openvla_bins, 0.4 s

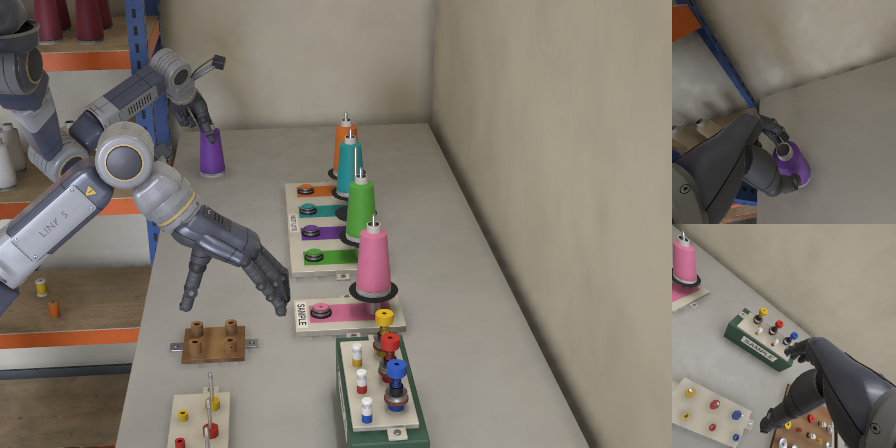R -130 97 1256, 1 91 42, 100 -4 6, 96, tips 15 -12 123, 21 106 124, 4 106 125, -13 107 122, -28 104 102. L -293 -211 2293, 34 82 46, 25 40 -88, 53, tips 15 -12 125, 23 -81 126, 6 -81 125, -10 -40 66, -22 -39 59. Base. Camera 1693, -1 -91 -41

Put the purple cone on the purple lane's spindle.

128 128 128 128 128 128 255 128 128 128 128 128 128 128 128 128 128 128 128 128 128 128 128 130 129 128 128 128 69 128 120 127 128 132 127 128 132 127 128 128 126 129 127 127 128 128 128
